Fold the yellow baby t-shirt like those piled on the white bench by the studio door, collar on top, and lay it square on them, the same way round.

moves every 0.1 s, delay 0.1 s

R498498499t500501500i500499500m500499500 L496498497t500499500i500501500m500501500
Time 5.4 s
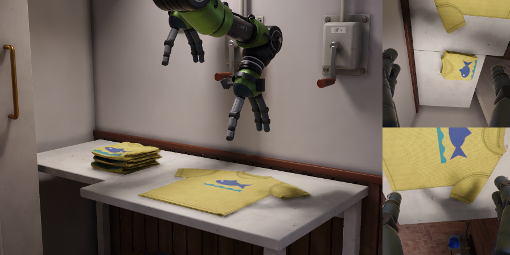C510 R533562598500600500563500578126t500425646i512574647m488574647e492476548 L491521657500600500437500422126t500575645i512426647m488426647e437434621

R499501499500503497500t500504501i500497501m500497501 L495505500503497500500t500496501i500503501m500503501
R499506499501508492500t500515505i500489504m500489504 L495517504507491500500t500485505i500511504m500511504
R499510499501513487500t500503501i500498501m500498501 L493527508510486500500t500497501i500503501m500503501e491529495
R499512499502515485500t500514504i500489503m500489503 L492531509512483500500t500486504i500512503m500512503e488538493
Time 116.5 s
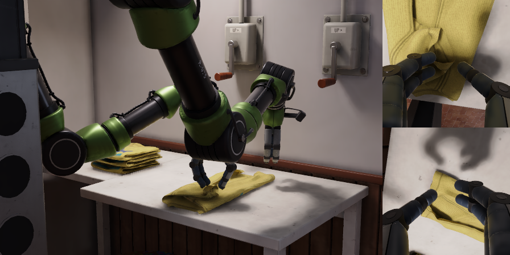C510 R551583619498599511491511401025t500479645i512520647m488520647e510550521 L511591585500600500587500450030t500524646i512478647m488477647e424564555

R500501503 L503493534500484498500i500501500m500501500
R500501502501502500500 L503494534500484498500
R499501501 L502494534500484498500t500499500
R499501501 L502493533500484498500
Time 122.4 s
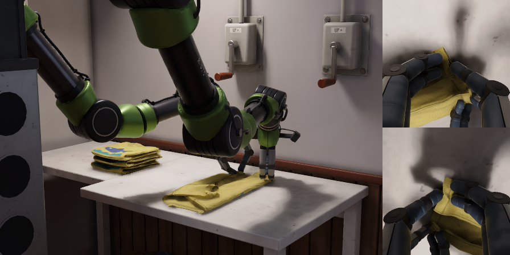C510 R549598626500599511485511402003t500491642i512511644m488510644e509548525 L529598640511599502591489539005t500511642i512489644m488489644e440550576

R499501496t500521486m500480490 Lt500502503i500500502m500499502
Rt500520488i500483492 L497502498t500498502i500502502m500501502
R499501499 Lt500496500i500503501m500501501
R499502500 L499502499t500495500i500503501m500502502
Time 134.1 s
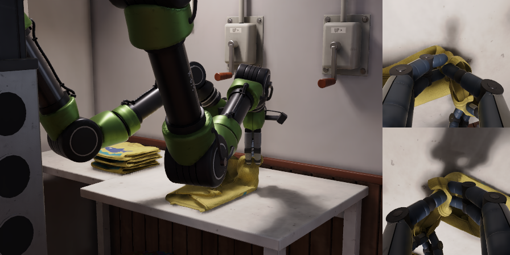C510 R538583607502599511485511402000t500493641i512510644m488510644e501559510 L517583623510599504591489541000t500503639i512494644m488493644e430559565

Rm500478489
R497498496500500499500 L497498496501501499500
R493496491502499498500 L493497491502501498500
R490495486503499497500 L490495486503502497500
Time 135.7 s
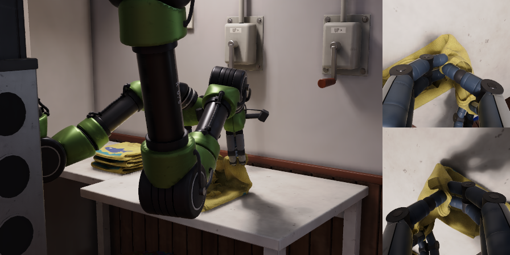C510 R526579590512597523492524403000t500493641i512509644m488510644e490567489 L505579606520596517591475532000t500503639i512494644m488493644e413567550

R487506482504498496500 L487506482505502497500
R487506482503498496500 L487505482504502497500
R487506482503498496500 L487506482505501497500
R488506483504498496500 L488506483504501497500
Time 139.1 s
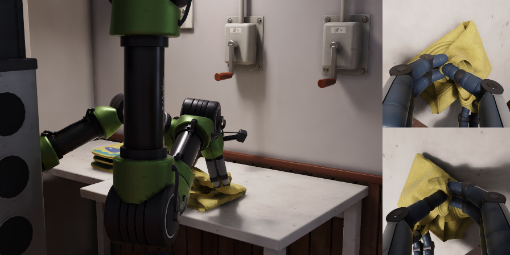C510 R515588575523590536503536407000t500493641i512509644m488509644e480568459 L494588591531590531590462522000t500503639i512494644m488493644e386568535

R488505490503499496500 L488505491503501498500
R488506491503499497500 L489505491503501498500
R490506492503499497500 L490505492503501498500
R491506493503499498500 L491505493503501498500
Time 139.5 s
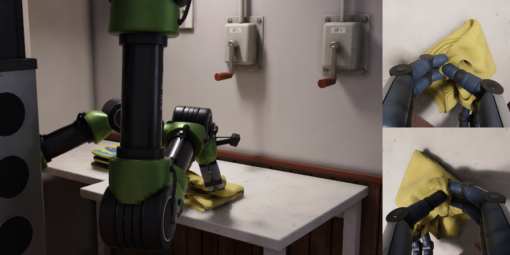C510 R512589572526588539505539408000t500493641i512509644m488509644e479567453 L491590588533588533589459519000t500503639i512494644m488493644e380567532

R492505493502498497500 L492505493503501499500
R494503495 L494503495
R496501497
hold
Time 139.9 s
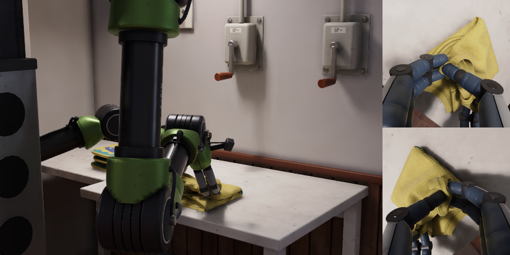C510 R509591570528586542508541409000t500493641i512509644m488509644e479566448 L488591586535587535589458517000t500503639i512494644m488493644e375566531

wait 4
R500500500 L500500500
hold
hold
R500500500500501500500 L499500500501500499500t500481488i500520489m500520489
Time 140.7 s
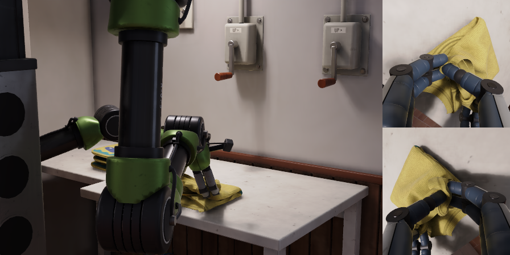C510 R509591570528586542508541409000t500493641i512509644m488509644e479566447 L488591586535587536589458517000t500503639i512494644m488493644e375566531

R499499500t500523486i500480490m500480490 L500500499t500482489i500519490m500519490
R499499501t500521488i500482491m500482491 Lt500488494i500513494m500514494
Rt500520489i500483492m500483492 L500499498t500502502i500501499m500501499
R498499500t500513494i500488495m500488495 Lt500512506i500492502m500493502
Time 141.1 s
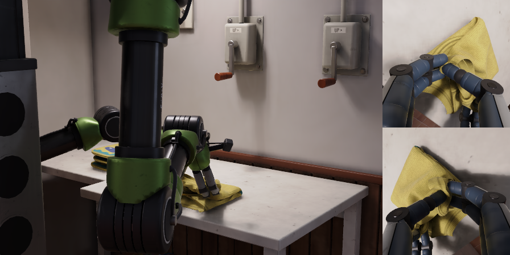C510 R509591571528586542508541409000t500493641i512509644m488509644e479566448 L488591586535586536589457516000t500503640i512494644m488493644e374566531

R498499500t500499501i500500499m500500499 L500498499t500516506i500489502m500490502
R498498500t500489504i500508502m500508502 L500498499t500518505i500488502m500489502
Rt500487504i500510502m500510502 Lt500508501i500494501m500494501
R499498500t500485503i500512502m500512502 L500498499t500505500i500495500m500495500
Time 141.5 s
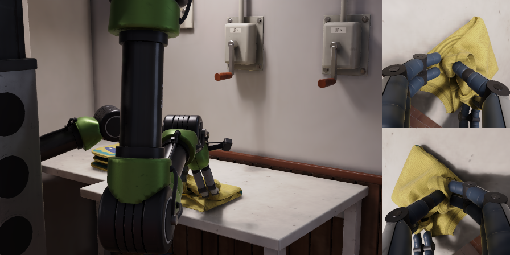C510 R508591571528586542507541409009t500487643i512513645m488513645e479566448 L488591586535586536589457516019t500519646i512483646m488483646e374566531

R499498500t500493501i500506501m500506501 L501498499t500503500i500496500m500496500
Rt500495500i500505500m500505500 L501498498t500503500i500496500m500496500
R499498500t500496500i500504500m500504500 Lt500504500i500496500m500496500
Rt500496500i500505500m500505500 L500498499t500504500i500496500m500496500
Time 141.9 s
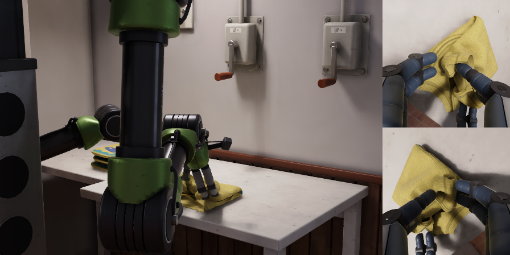C510 R508591571528586542508541409028t500477645i512522646m488522646e479566448 L488591586535586536589457517027t500523646i512478647m488479646e374566531

R498498500 L500498499
hold
hold
hold
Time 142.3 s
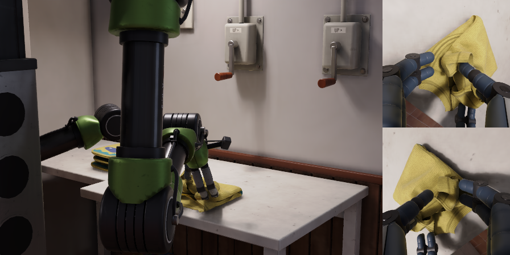C510 R508590571528586542508541409036t500473645i512526647m488526646e479566448 L489590585535586536589457517034t500526646i512475647m488475646e374566531

hold
R501495499499500502500t500498500i500501500m500501500 L500495500499500501500t500501500i500499500m500498500
R501491499497500503500t500497500i500503500m500503500 L499490501497500503500t500502500i500497500m500497500
R502487499496500504500 L499486501496500504500
R501485499495500504500t500497500i500503500m500503500 L498486501495501504500t500503500i500497500m500497500
R502485499495500504500 L498486501495501504500
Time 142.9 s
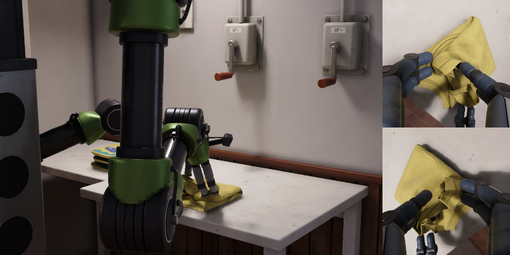C510 R508588571526588540506539408041t500471645i512528647m488528646e479567450 L488588586533588534590459518038t500528646i512473647m488473647e377566532

R502486499495500504500t500497500i500503500m500502500 L499486502495501504500t500503500i500497500m500497500
R504489501492501505500t500498500i500502500m500502500 L501489504494500507500
R506494504489501505500t500498500i500503500m500503500 L503493507493500511500t500503500i500497500m500497500
R508496506486501506500 L504496510492500513500
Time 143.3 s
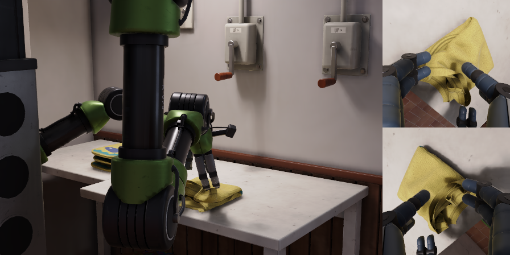C510 R509584571521592534505534406046t500468645i512531647m488530647e480568456 L488584586529591528592465519044t500531646i512470647m488470647e382568533

R509498507485501506500t500497500i500503500m500503500 L505498511492500514500t500503500i500497500m500497500
R509498507484502506500t500498500i500502500 L505498511491499514500
R508497507484502506500t500497500i500503500m500503500 L505497510491499514500t500503500i500497500m500497500
R508497506484502505500i500502500m500502500 L504497511491499515500
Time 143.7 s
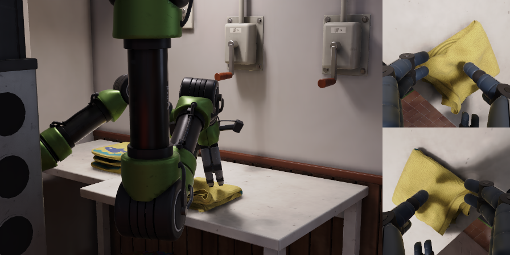C510 R511583573515597518501518402051t500466645i512533647m488533646e483569470 L489583590514597520596481522049t500534646i512468647m488467647e395569539

R508497507485501505500t500497500i500503500m500503500 L504497511491500515500t500503500i500497500m500497500
R509498507485501506500i500502500m500502500 L505497511491500514500
R509498507485501506500t500497500i500503500m500503500 L505498511492500514500t500503500i500497500m500497500
R509498506484501506500i500502500 L505498511492499514500
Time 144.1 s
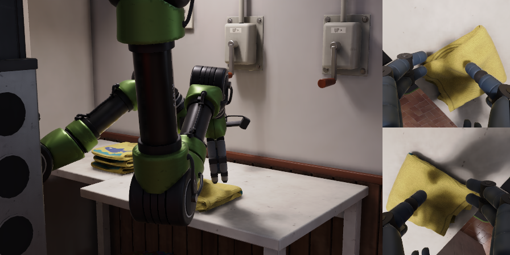C510 R514583575509600500499500400056t500463645i512536647m488536646e487568484 L491583593498600509597500523055t500536646i512465647m488465647e409568547

R509498506484501505500t500497500i500503500m500503500 L504498511492499514500t500503500i500497500m500497500
R509498507484501505500t500498500 L505498511491499514500
R508498507486502505500 L504498510492500513500i500498500
R506498505490501504500 L503498507494500509500
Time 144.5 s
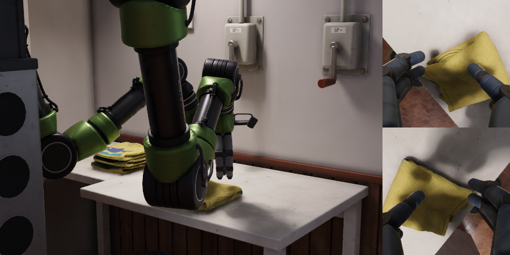C510 R517582577503598481498481402061t500460645i512538647m488538646e492565497 L492582597482598499596518523060t500539646i512462647m488462646e420565554

L501498503497500505500
hold
hold
hold
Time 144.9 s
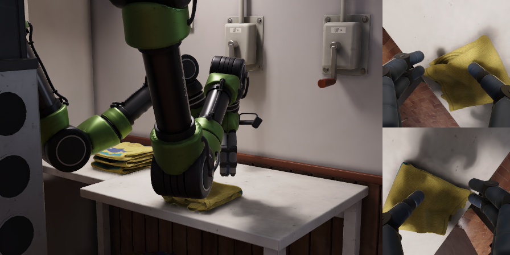C510 R519582578499596472498472404062t500460645i512539646m488539646e494563503 L493582599473596494594527522061t500540646i512461647m488462646e426563558

hold
R504497495502499500500t500498500i500502500m500502500
R508495491505497499500t500496500i500504500m500504500
R512493487507495499500t500497500
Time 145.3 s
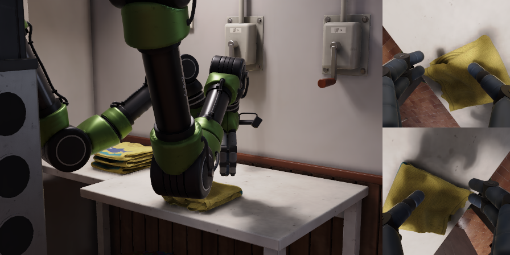C510 R519582578499596473499473404063t500460645i512539647m488539646e494563503 L493582599473596494594527522061t500540646i512461647m488462646e426563558

R513492486507494499500t500496500i500504500m500504500
R514492486507494499500
R514492487507495499500t500496500i500504500m500504500
R513493487507495499500
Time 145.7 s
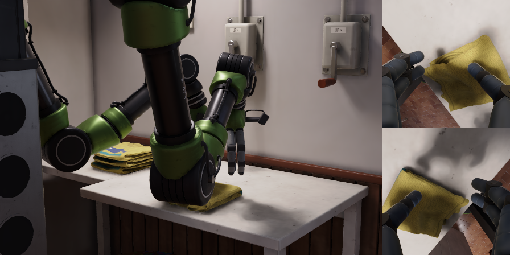C510 R524580574502598481504481402071t500455645i512543647m488543646e494564498 L493582599473596494594527522061t500540646i512461647m488462646e426563558

R513492487507495499500t500497500i500504500m500504500
R513492487507494499500
R514492487507494499500t500497500i500503500m500503500
R513493487507495499500t500497500
